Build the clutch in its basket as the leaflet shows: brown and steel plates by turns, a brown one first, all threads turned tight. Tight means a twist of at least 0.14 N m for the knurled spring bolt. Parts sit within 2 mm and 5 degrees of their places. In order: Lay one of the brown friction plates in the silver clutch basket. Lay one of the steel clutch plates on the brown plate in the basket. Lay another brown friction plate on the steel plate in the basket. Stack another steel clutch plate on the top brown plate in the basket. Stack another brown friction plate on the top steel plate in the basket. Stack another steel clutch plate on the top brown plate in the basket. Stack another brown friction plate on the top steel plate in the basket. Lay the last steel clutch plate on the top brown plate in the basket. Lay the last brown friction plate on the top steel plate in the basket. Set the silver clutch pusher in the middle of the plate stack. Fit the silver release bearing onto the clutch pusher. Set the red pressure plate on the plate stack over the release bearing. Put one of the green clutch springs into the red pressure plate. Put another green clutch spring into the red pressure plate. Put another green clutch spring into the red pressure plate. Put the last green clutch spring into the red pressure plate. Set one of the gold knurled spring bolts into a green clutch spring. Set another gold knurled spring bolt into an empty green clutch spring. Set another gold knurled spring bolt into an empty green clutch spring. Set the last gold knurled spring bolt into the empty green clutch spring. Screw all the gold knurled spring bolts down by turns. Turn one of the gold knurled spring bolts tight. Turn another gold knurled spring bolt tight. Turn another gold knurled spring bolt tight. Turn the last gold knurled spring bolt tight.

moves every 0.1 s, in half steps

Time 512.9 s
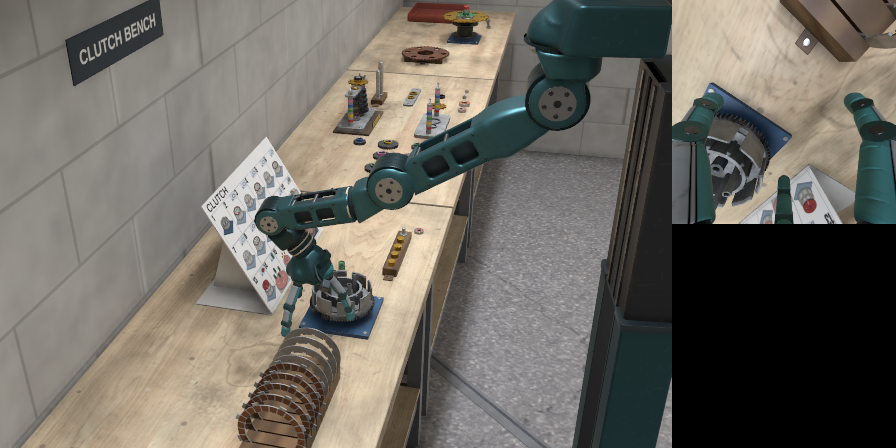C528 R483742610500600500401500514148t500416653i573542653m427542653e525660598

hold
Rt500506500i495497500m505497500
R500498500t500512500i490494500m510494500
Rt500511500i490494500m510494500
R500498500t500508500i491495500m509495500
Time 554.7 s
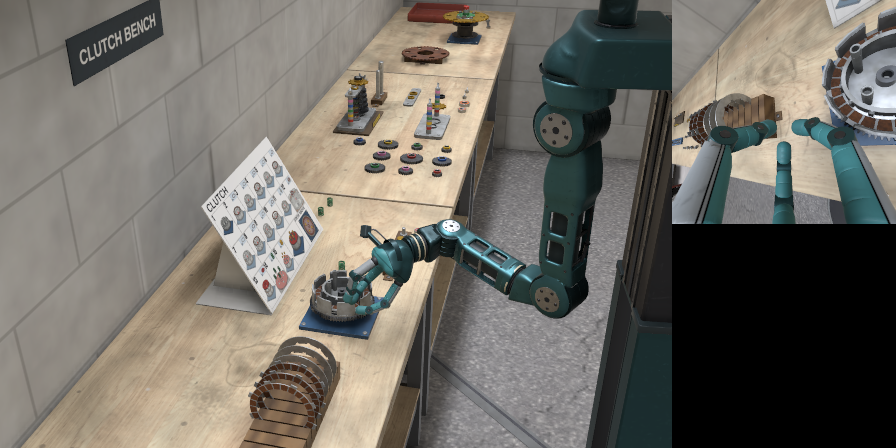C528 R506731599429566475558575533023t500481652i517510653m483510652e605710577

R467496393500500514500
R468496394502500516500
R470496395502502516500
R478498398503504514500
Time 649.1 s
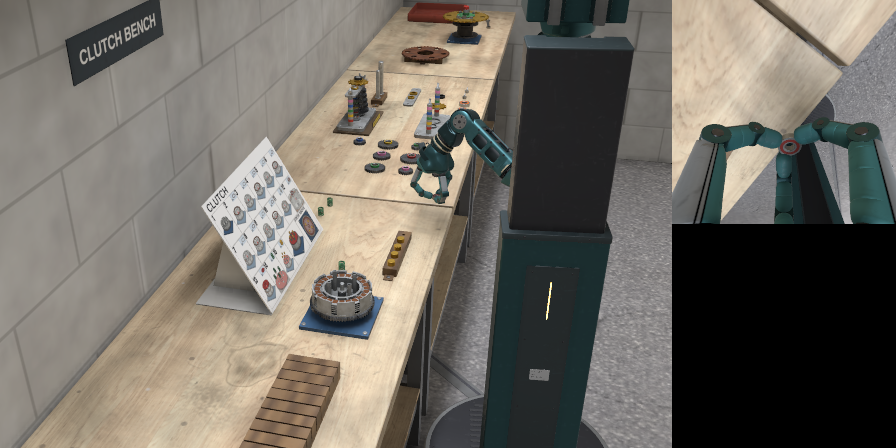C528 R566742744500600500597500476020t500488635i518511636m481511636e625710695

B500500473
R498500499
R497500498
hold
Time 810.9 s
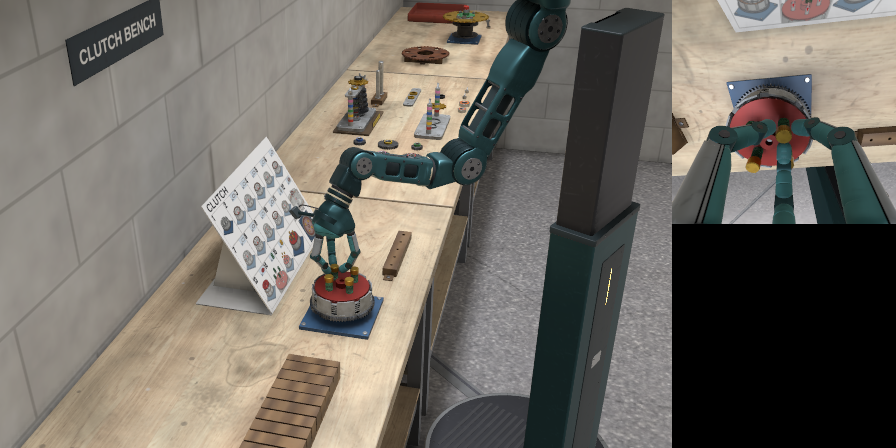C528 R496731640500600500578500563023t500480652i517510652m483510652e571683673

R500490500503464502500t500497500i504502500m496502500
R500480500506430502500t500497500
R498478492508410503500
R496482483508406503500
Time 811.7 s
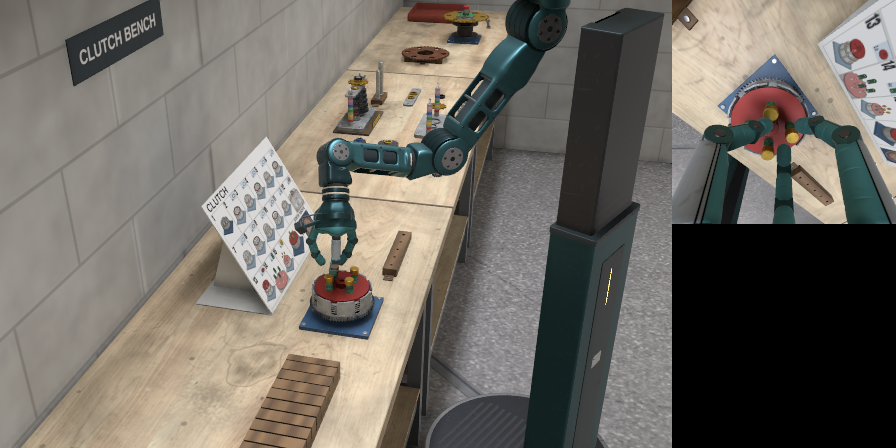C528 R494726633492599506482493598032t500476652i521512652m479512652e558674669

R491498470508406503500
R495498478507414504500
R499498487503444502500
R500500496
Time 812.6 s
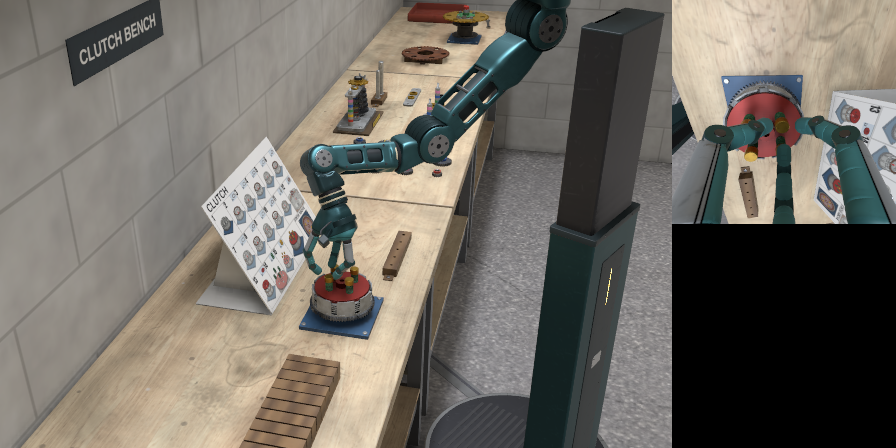C528 R493726628487599504431488572032t500476652i521512652m479512652e550665664

R499514502t500505500i496497500m503498500
R499528502
R502528501t500505500i496497500m503498500
R500518500t500505500i495497500m504498500
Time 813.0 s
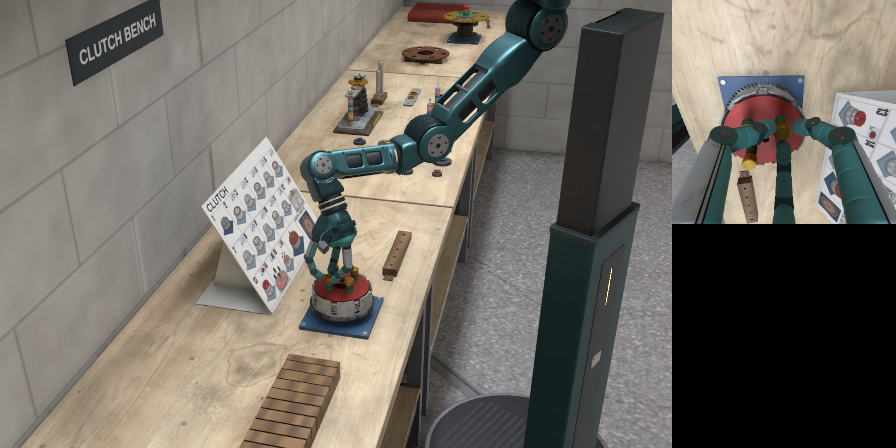C528 R493730629487599504431488572023t500481652i517510653m482510652e549665663

R500510500t500505500
Rt500500499i495497500m504498500
Rt500499500i499500500m504498501
Rt500505498i494496497m504497498
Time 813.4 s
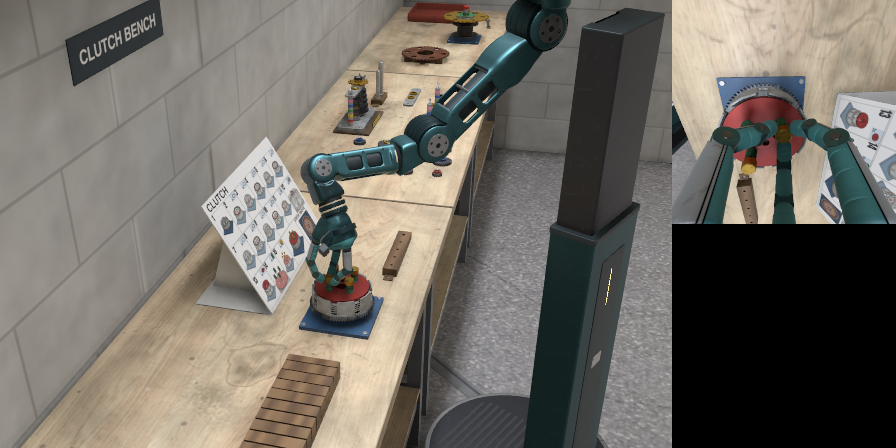C528 R493731628486599504431488572018t500482652i514508653m485509653e549665663

Rt500516493i482490489m516491490
R500500500500506500500t500520490i477486484m521488485
R500500500500536500500
R500500500500566500500
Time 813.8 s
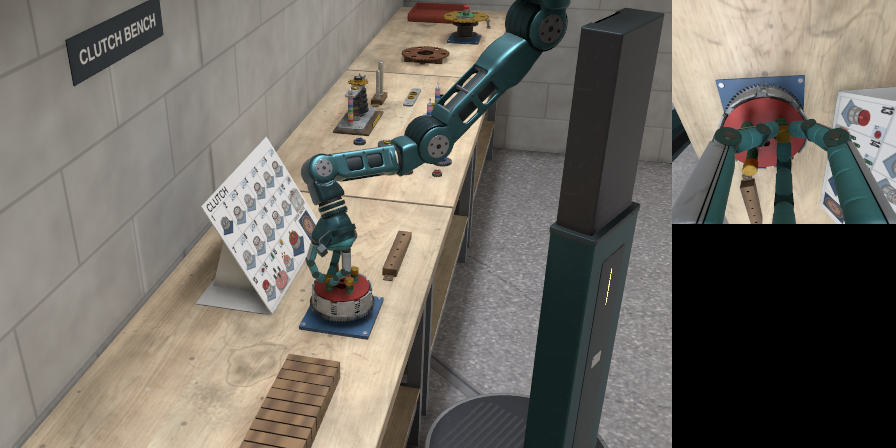C528 R493731628487599505438488578014t500485652i513507652m487508652e550666664

R500498500500584500500
R498498499500588500500t500519490i477486484m521488486
R498498499502590501500t500522488i474484481m524486483
R498498499502590501500t500524486i472483478m526484480
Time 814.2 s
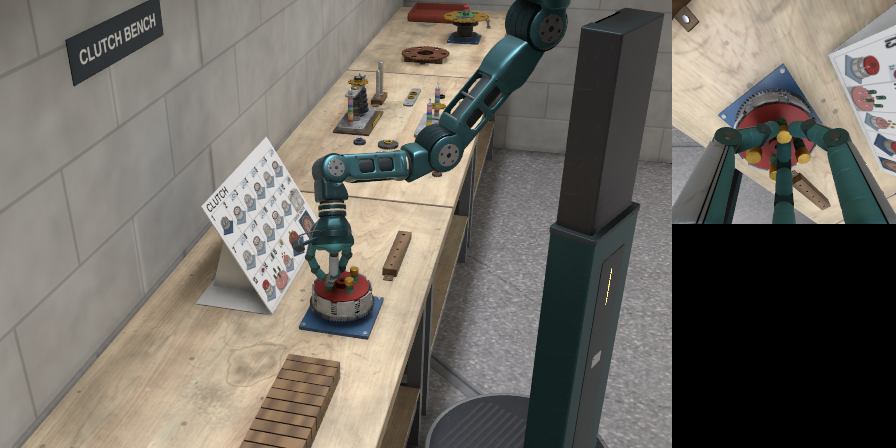C528 R493731628493599512494488599014t500485652i513507652m486508652e557672665

R500498500499588502500t500518490i478486485m520488486
R500498500499588502500t500517491i479487486m520488487
R500498500502590501500i479487486
R497498501502584501500t500519490i477486484m521487485
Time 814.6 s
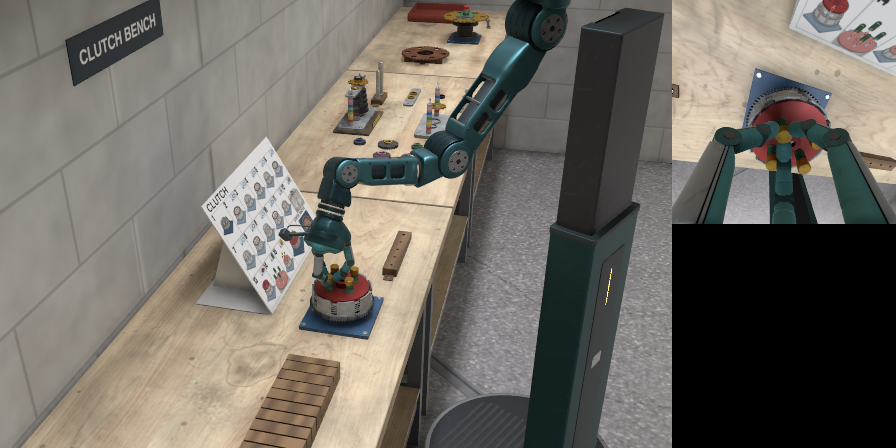C528 R493731628501599514553488584014t500485652i513507652m486508652e561675664

R498498499500554500500i477486484
Rt500517491i479487486m520488487
R500498500500504500500t500520490i476485483m523486484
Rt500517491i479486485m520488486
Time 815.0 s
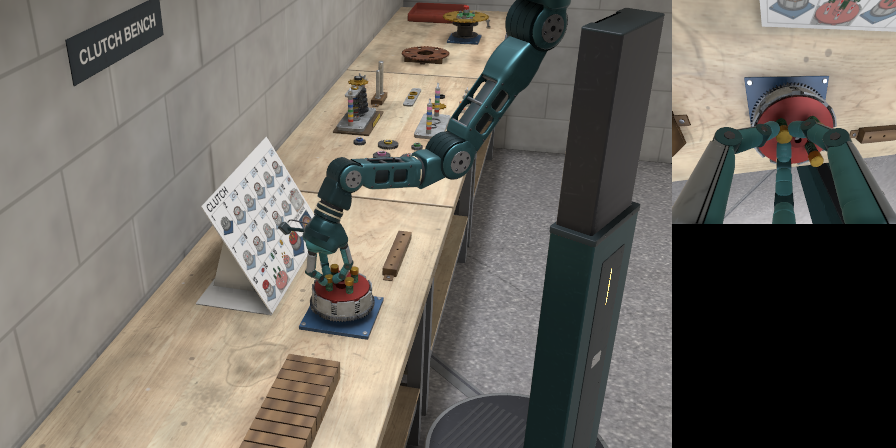C528 R493731628504599513572488568014t500485652i513507652m486508652e562675663

Ri479486485m520488486
Rt500519490i477486484m522487485
Rt500517491i479486486m520488487
Ri479486486
Ri479486485m520488486
Ri479486485m520488486
Ri479486485m520487486
Ri479486485
R500496500i479486485
Ri479486485m520487486
Ri479486485m520487486
Ri479486485m520487486
Rt500509496i489493494m511493494
Rt500501500i499500500m501500500
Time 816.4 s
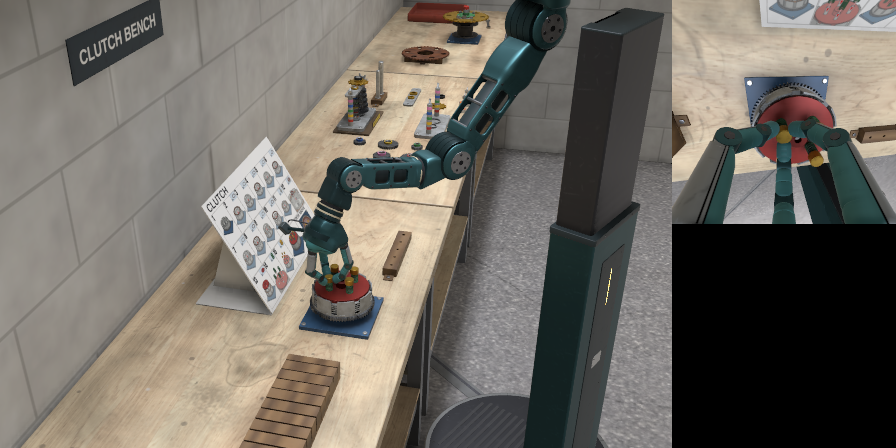C528 R493731628504599513572488568015t500484652i513508653m486508652e562675663

Rt500499500i501500500m499500500
Rt500499499i501501499m499501499
Rt500498499i501501499m499501499
Rt500498500i502501500m498501500
Rt500498500
Ri502501500
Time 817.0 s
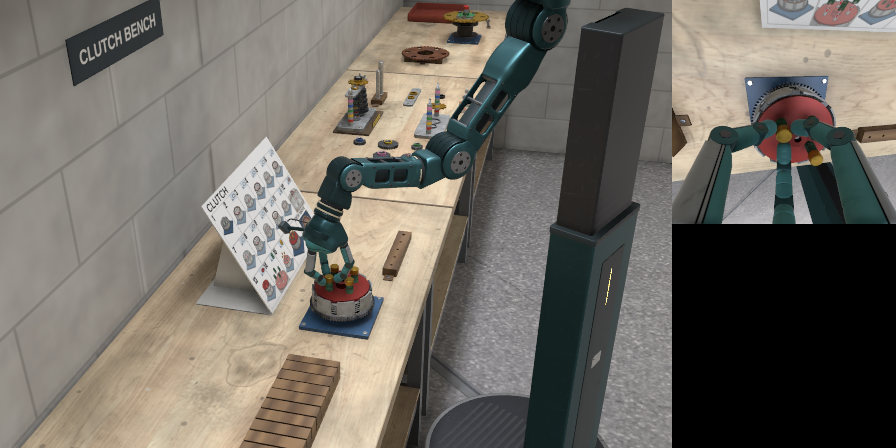C528 R492731628504599513572488568023t500481652i517510653m483510652e562675663

Rt500499500
Rt500499500
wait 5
R500502500
hold
hold
hold
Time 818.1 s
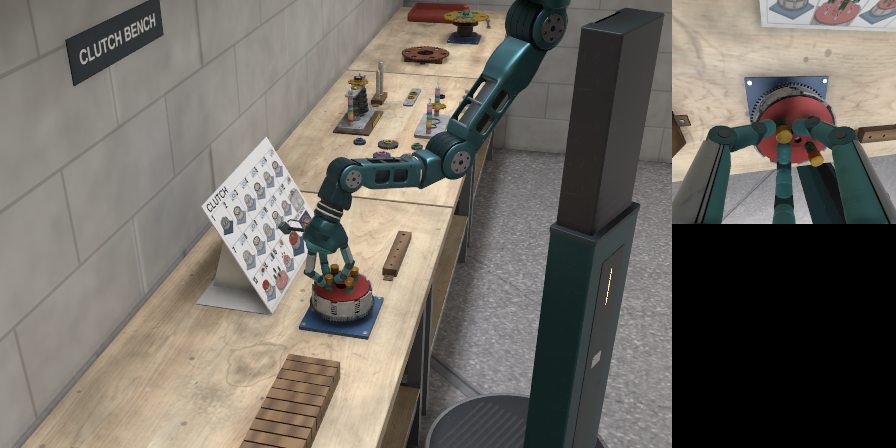C528 R493731628504599513572488568024t500480652i517510652m482510652e561675663

R500490500500464500500t500496500i503502500m497502500
R502480501500430500500
R500476500500412500500
R502480501500412500500
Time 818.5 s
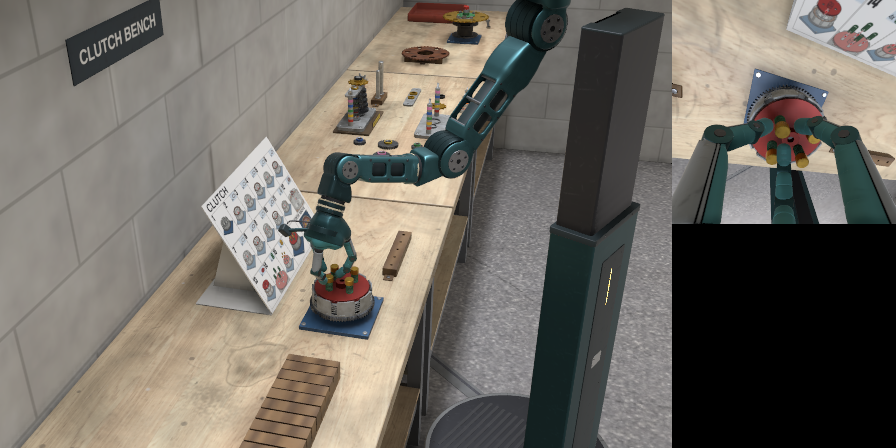C528 R493728628499599514541487591031t500476652i520512652m480512652e560674664

R502486501498412499500
R502490501498412499500
R500494500500410500500
R499498502500410500500
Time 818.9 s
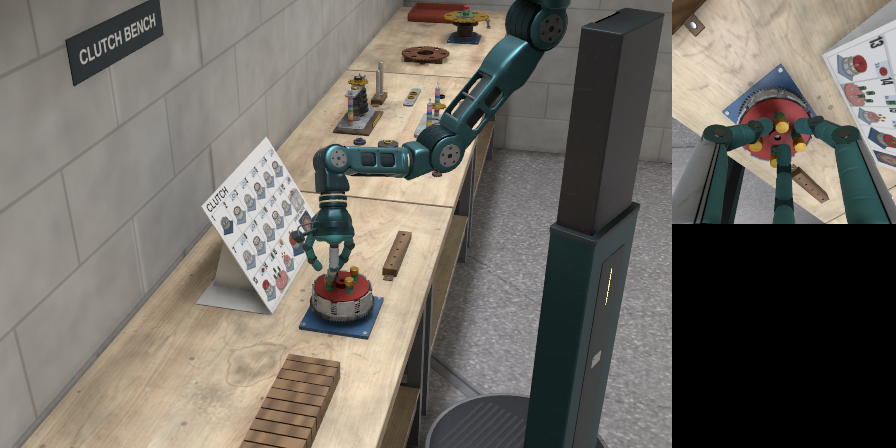C528 R493726628490599511480488597031t500476652i520512652m479512652e556671665

R501500503500412500500
R502498501498418499500
R500498500500446500500
R500498500500478500500
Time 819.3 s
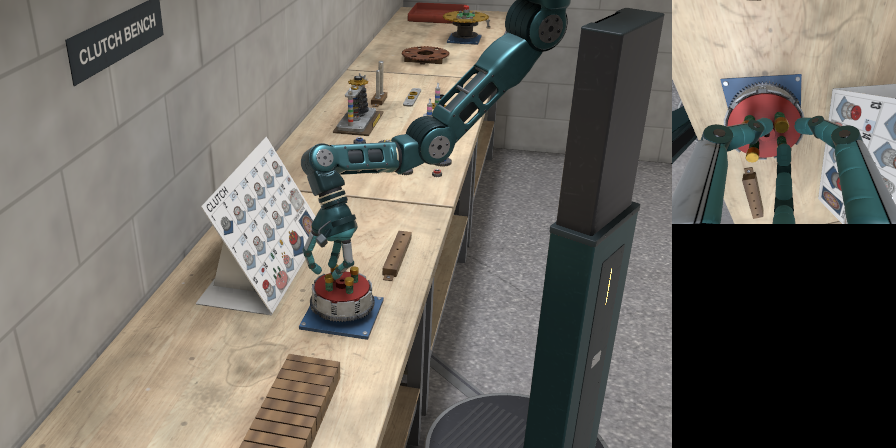C528 R493726628486599504433488573031t500476652i520512652m479512652e550666664

hold
hold
R500516500t500502500i498499500m502499500
R500528500t500504500i496498500m504498500
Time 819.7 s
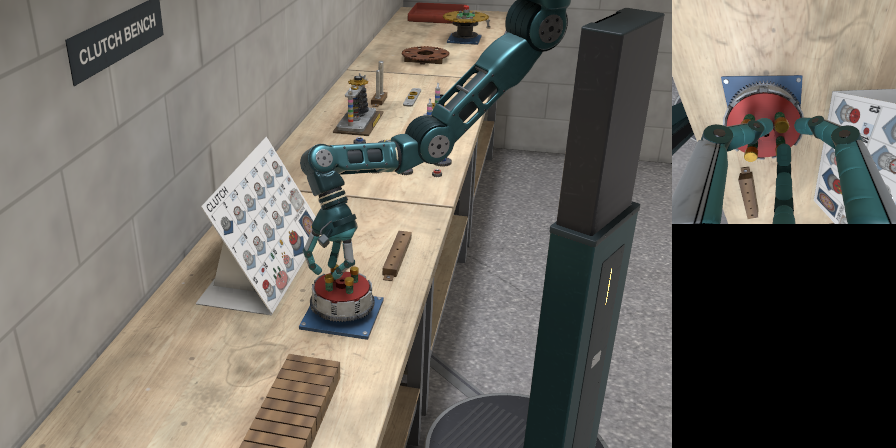C528 R493727628486599504432488572031t500476652i520512652m480512652e550665664

R500528500i496498500
R498518499t500504500i496497500m504498500
R500510500500500500500t500504500i496497500m504498500
Rt500504500i496497500m504498500
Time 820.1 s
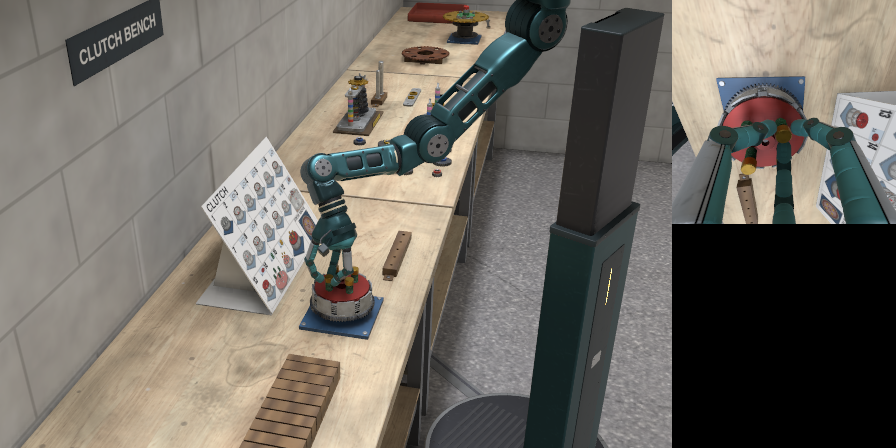C528 R493731628487599504432488572020t500482652i515509653m484509652e550665663

Rt500504500i495497500m504498500
Rt500504498i494496496m506497497
Rt500513493i482490488m517490489
R500500500500506500500t500521487i472484478m527484479
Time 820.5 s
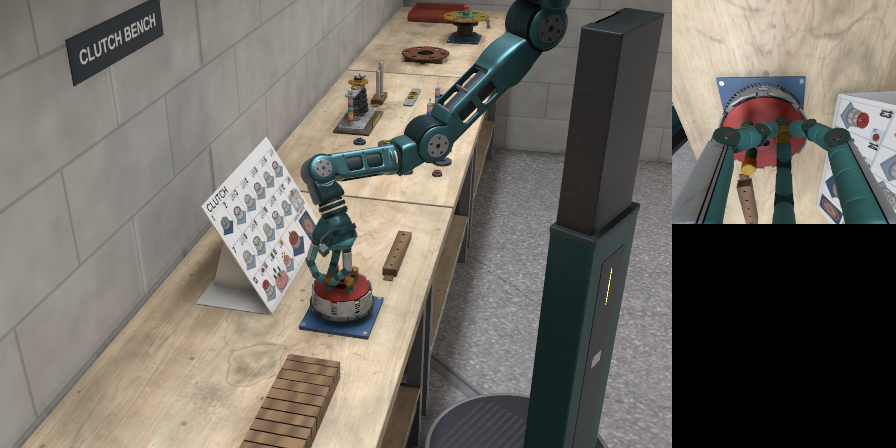C528 R493731628487599504432488572015t500484652i513508652m486508652e550665663

R500498500500534500500t500523486i470483476m529483477
R498498499500566500500t500522487i471483477m529484478
R498498499500586500500i471483478
R498498499500590500500
